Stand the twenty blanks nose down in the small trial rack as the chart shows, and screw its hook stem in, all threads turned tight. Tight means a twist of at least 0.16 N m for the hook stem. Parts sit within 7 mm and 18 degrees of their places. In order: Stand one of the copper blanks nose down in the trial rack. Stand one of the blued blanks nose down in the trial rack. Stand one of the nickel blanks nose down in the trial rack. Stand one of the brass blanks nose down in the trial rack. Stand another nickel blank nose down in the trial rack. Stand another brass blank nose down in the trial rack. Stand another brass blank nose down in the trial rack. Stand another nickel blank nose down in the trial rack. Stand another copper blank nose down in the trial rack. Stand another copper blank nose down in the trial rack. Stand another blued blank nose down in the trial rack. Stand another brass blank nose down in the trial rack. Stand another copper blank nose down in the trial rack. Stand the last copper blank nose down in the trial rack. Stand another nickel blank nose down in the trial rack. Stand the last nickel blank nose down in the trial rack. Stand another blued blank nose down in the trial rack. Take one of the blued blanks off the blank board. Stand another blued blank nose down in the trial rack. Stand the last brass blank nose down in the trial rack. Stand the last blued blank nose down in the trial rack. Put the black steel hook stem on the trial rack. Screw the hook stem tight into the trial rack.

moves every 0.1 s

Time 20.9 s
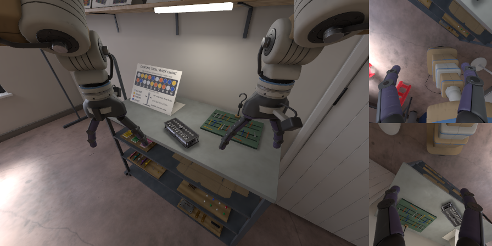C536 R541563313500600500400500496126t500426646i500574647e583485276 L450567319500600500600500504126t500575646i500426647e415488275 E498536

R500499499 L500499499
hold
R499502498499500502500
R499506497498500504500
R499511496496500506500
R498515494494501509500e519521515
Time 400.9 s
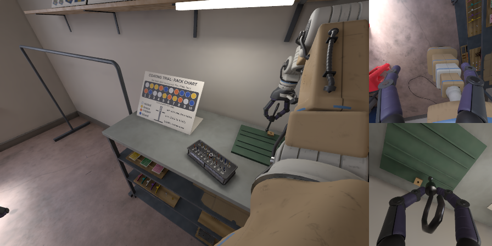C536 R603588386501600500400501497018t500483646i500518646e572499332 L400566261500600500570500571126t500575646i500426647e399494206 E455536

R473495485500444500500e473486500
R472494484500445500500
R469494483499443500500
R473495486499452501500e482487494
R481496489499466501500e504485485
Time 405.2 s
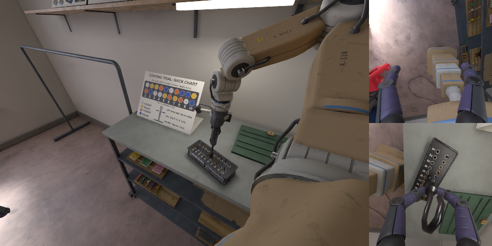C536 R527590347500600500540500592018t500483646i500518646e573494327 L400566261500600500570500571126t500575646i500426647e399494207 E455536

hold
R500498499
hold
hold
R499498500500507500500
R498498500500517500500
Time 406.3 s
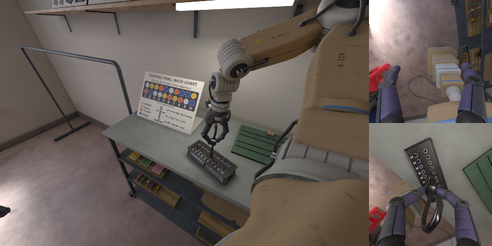C536 R527590347500600500598500521018t500483646i500518646e573496329 L400567261500600500570500571126t500575646i500426647e399494207 E455536

R499499501500554500500
R500498501501554500500
R500498501501556500500
R501498500501555500500
R501499500500555500500
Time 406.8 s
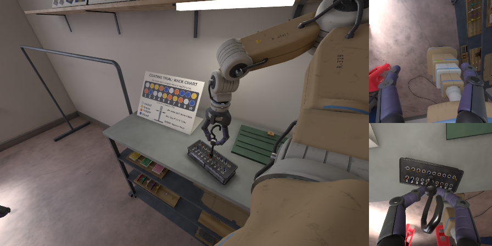C536 R526590347500600500571500429018t500483646i500518646e574497330 L400567261500600500570500571126t500575646i500426647e400494207 E455536

R501499500500555500500
R502498500500554500500
R502498499501555500500
R502499499500555500500
R502499498500555500500
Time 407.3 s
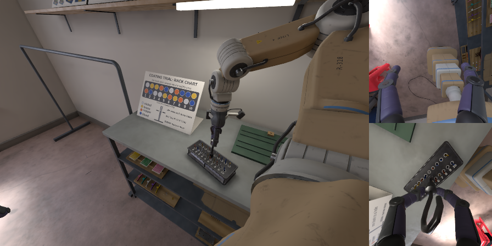C536 R526590347500600500479500402018t500483646i500518646e575499330 L400566261500600500570500571126t500575646i500426647e400494207 E455536

R502498498500555500500
R502498498500555500500
R501499497500554500500
R501499497500554500500e499505504
R501498497499554500500
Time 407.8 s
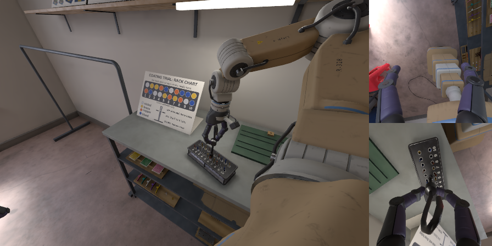C536 R526590347500600501406500465018t500483646i500518646e575500331 L400566261500600500570500571126t500575646i500426647e399494206 E455536

R500498497499556500500
R500499496500554500500
R500499496500555500500
R499498497499555501500
R499499497499555501500
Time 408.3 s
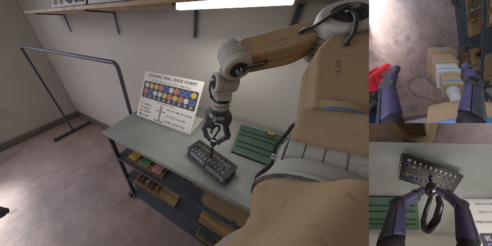C536 R527590347500600500420500561018t500483646i500517646e576501332 L400566261500600500570500571126t500575646i500426647e399494206 E455536

R499499497500551500500
R498498497500531500500
R498498498500512500500
hold
hold
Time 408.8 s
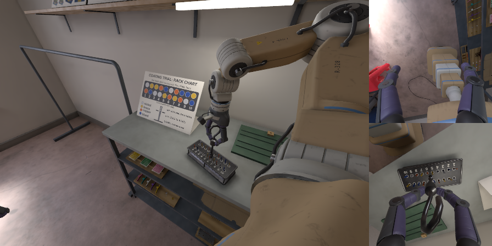C536 R527590347501600500449500586018t500483646i500517646e575502332 L400566261500600500570500571126t500575646i500426647e399494207 E455536

hold
R500498498500500500500
hold
hold
hold
R500498498
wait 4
Rt500508497i500488496
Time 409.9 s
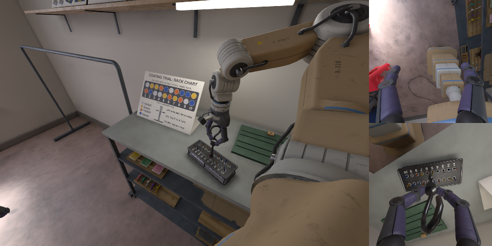C536 R527590347501600500449500586020t500482646i500519647e576502332 L400566261500600500570500571126t500575646i500426647e399494207 E455536

Rt500501500i500499500
Rt500498500i500502500
Rt500496500i500504500
Rt500494500i500505500
R501499499t500495500i500505500
R501499499i500502500
hold
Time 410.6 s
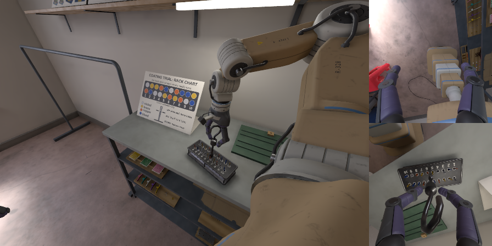C536 R527590347501600500449500586032t500475646i500524647e576502332 L400566261500600500570500571126t500575646i500426647e400494207 E455536

R499498498500490500500
R498499498500469501500
R498499498500453501500
R500499499500448500500
R500498499501447500500
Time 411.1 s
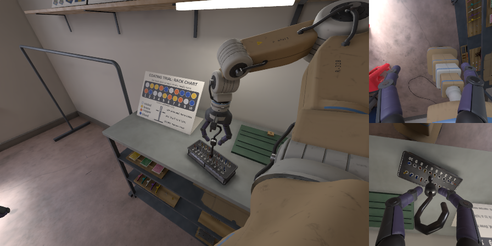C536 R527590347500600500406500534032t500475646i500524647e576501332 L400566261500600500570500571126t500575646i500426647e400494207 E455536

R500498498501447500500
R500498498500447500500
R500498499500446499500
R500498499500446499500
R500499498500447500500
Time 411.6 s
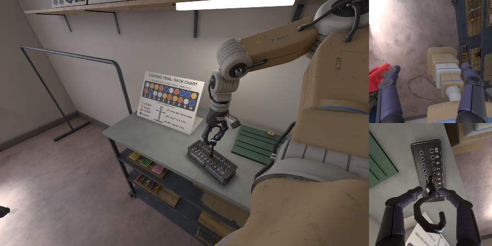C536 R527590347500600500420500440032t500475646i500524647e575499331 L400566261500600500570500571126t500575646i500426647e400494207 E455536

R501499498500447500500
R501498498500447500500
R500498498500447500500
R500498499501448500500
R500498499501447500500e498500501
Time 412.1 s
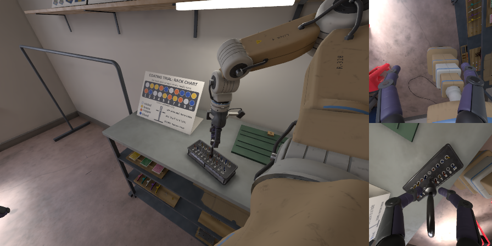C536 R527590347500600500505500400032t500475646i500524647e574498330 L400566261500600500570500571126t500575646i500426647e400494207 E455536

R500498499500447500500
R500499499500446500500
R500499498500447500500
R500498498501447500500
R501498498501447500500
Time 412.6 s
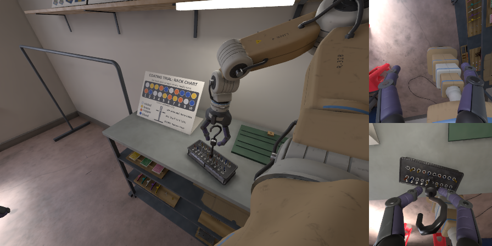C536 R527590347500600500586500449032t500475646i500524647e574497329 L400566261500600500570500571126t500575646i500426647e400494207 E455536

R501498498500446500500
R500498499500447500500
R500498499500447500500
R500499499500447500500
R500499499500447500500
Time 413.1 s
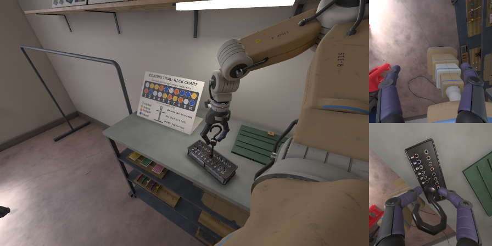C536 R527590347500600500590500544032t500475646i500524647e573495328 L400566261500600500570500571126t500575646i500426647e400494207 E455536

R500498498501447500500
R500498498501447500500
R500498498500447500500
R500498499500457500500
R500498499500477500500
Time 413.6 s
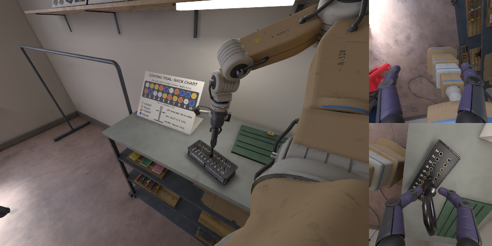C536 R527590347500600500524500597032t500475646i500524647e572493327 L400566261500600500570500571126t500575646i500426647e400494207 E455536

hold
hold
R500499499500500500500t500505500i500495500
hold
Rt500505500i500495500
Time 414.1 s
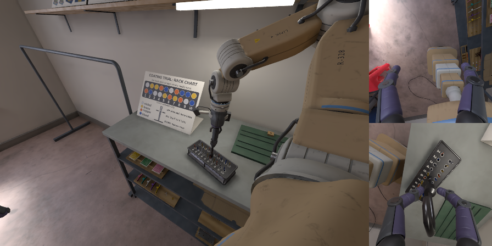C536 R527590347500600500522500597024t500479646i500520647e572493327 L400566261500600500570500571126t500575646i500426647e400494207 E455536

R501498498t500505500i500495500
Rt500501500i500495500
Rt500502499i500499499
Rt500507498i500492497
Rt500512496i500484494
R500498499500502500500t500516494i500479492
R500498499500520500500
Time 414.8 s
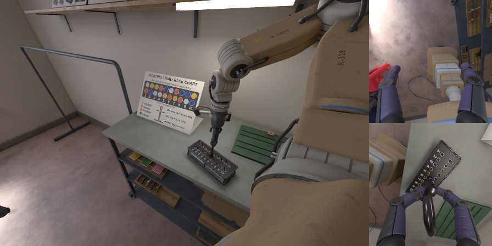C536 R527590347500600500524500597019t500481646i500517646e572493327 L400566261500600500570500571126t500575646i500426647e400494207 E455536

R500498499501540500500
R500498498501550500500
R500498498500553500500
R500498499500554500500
R500498499500553500500
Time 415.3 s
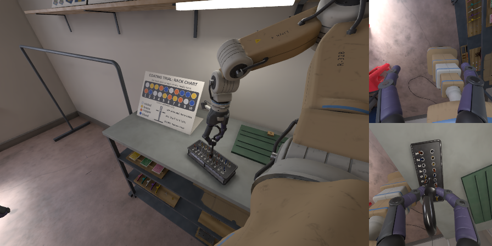C536 R527590347500600500589500545018t500482646i500517646e573495328 L400566261500600500570500571126t500575646i500426647e400494207 E455536

R500498499500554500500
R500498499500553500500
R500498499501554500500
R500498499501554500500
R500498499500553500500
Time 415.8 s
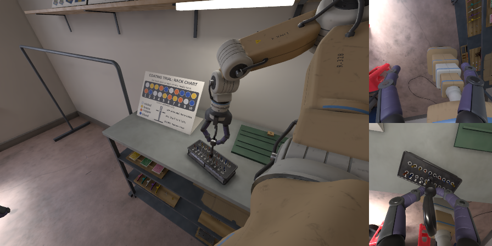C536 R527590347500600500586500450018t500482646i500517646e573496329 L400566261500600500570500571126t500575646i500426647e400494207 E455536

R500498499500553500500
R500498499500553500500
R500498499501553500500
R500498499501553500500
R500498499500553500500
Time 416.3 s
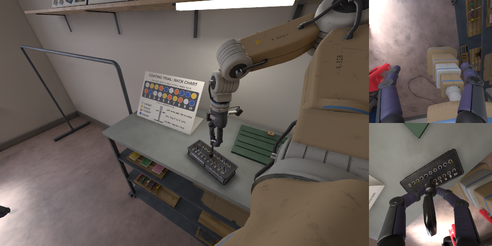C536 R527590347500600500506500400018t500482646i500517647e574498330 L400566261500600500570500571126t500575646i500426647e400494207 E455536

R500498499500553501500
R500499499500554501500
R500498499500553500500
R500498499500554500500
R500499499500553500500e500505504
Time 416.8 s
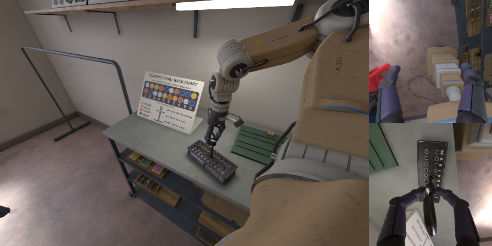C536 R527591347500600500421500439018t500482646i500517647e575499331 L400566261500600500570500571126t500575646i500426647e400494207 E455536

R500498499500554500500i500479491
R500498499500552500500
R500498499500554500500
R500498499500553500500
R500498499500554500500
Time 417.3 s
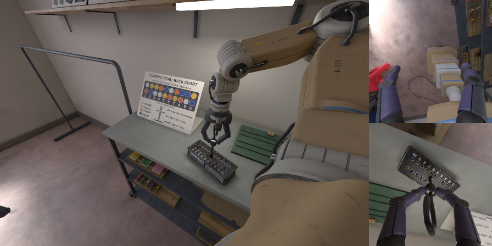C536 R527591347500600500406500533018t500482646i500517647e576501332 L400567261500600500570500571126t500575646i500426647e399494207 E455536

R500498499501553500500
R500498499501551500500
R500498499500533500500
R500498499500514500500
hold
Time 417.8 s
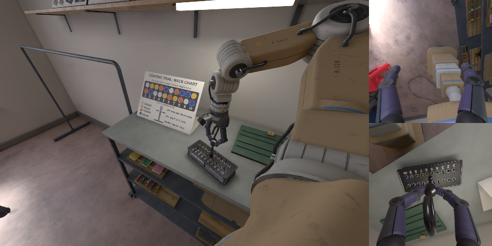C536 R527591347500600500449500586018t500482646i500517646e576502332 L400567261500600500570500571126t500575646i500426647e399494207 E455536

hold
Rt500512495i500483493
Rt500505499i500493498
Rt500499500i500501500
Rt500497500i500503500
Rt500496500i500505500
Rt500495500i500506500
hold
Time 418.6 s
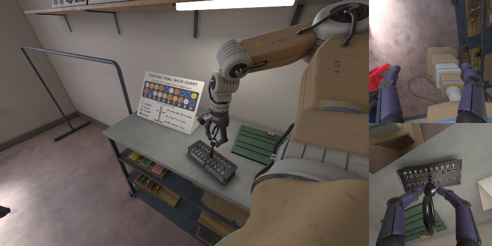C536 R527591347500600500449500586028t500477647i500522647e576502332 L400567261500600500570500571126t500575646i500426647e399494207 E455536

Rt500499499i500502500
R501499498500497500500
R501499498500480500500
R500498499500460500500
R500498499500450500500
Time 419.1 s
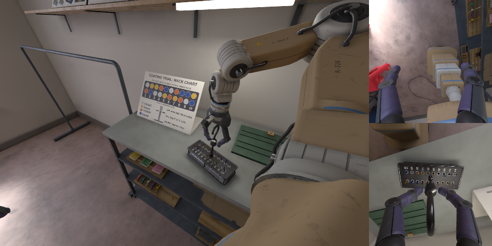C536 R527591347500600500425500567032t500476646i500524647e576501332 L400567261500600500570500571126t500575646i500426647e399494207 E455536

R500498498500448500500
R500499498500446500500e498500501
R500499499500447500500
R500498499501448500500
R500498498501448500500
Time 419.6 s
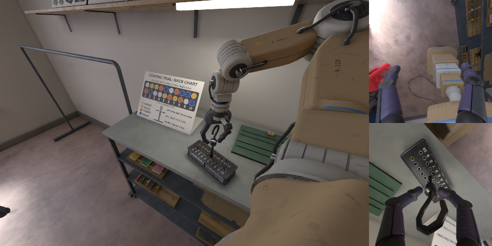C536 R527591347500600500403500476032t500476646i500524647e576501331 L400566261500600500570500571126t500575646i500426647e399494207 E455536

R500498498500446499500
R501498499500448499500
R501498499500448500500
R500499498500446500500
R500499498500446500500
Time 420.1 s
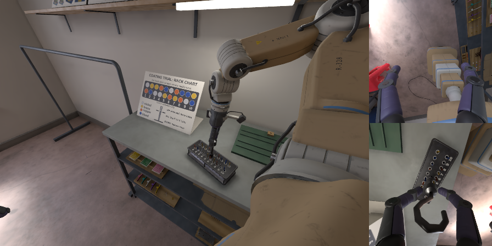C536 R527591347500600500467500406032t500476646i500524647e574499330 L400566261500600500570500571126t500575646i500426647e399494207 E455536

R500498498500447500500
R500498498501447500500
R500498498501447500500
R500498499500448500500
R500498499500447500500
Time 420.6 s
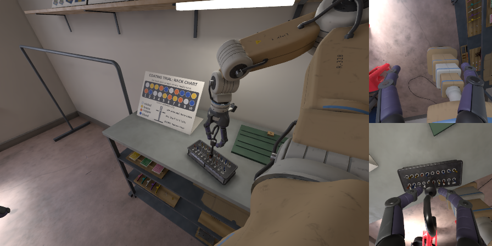C536 R527591347500600500560500420032t500476646i500524647e574497330 L400566261500600500570500571126t500575646i500426647e399494207 E455536

R500499499500447500500e498500501
R500498498500447500500
R501498498500446500500
R501498498501447500500
R500499499501447500500
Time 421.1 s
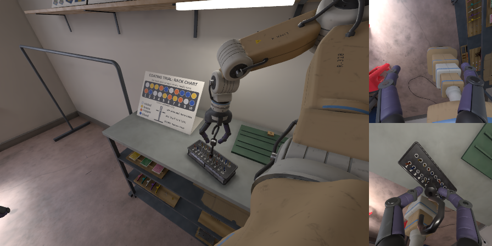C536 R527590347500600500600500506032t500476646i500524647e573496329 L400566261500600500570500571126t500575646i500426647e400494207 E455536

R500499499500447500500
R500498499500446500500
R500498499500447500500
R500498498500448500500
R500498498500450500500
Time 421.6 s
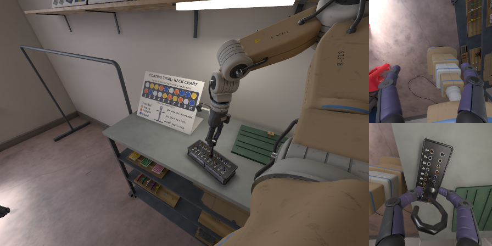C536 R527591347500600500551500586032t500476646i500524647e572494328 L400566261500600500570500571126t500575646i500426647e400494207 E455536

R500499498500466500500
R501499499500486500500
hold
R500498499
hold
hold
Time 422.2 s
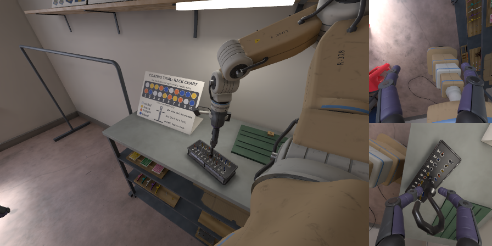C536 R527591347500600500522500597032t500476646i500524647e572494328 L400566261500600500570500571126t500575646i500426647e400494207 E455536

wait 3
Rt500504500i500495500
hold
Rt500504500i500495500
Rt500504500i500495500
Rt500499500i500495500
Rt500502500i500496499
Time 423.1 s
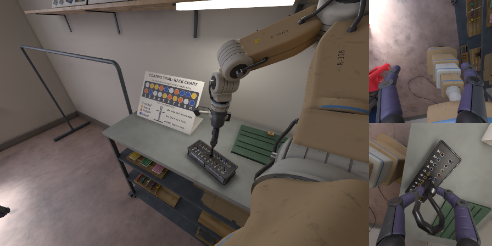C536 R527591347500600500522500597022t500479646i500518647e572494328 L400566261500600500570500571126t500575646i500426647e400494207 E455536

Rt500507498i500489496
Rt500513495i500482492
R500499498500510500500t500515494i500480491
R500499498500531500500t500515494i500479491
R500498499500547500500
R500498499500552500500t500514495
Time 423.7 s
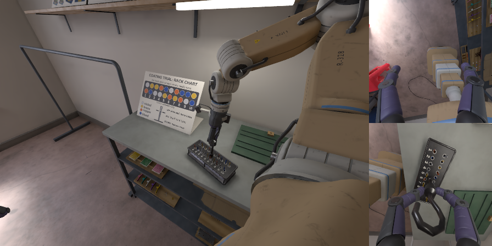C536 R527591347500600500558500581019t500481645i500517646e572494328 L400566261500600500570500571126t500575646i500426647e400494207 E455536

R499498498501553500500
R499498498501553500500
R500498499500552500500
R499498499500554500500
R499498499500553500500
